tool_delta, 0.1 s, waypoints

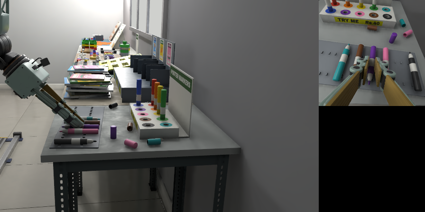R -262 354 1025, 70 71 9, 12 0 -99, 16. Base. Camera 388, 1 27 96, 100 -4 0

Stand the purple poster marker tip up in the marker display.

R517497487496495508484 B500500500
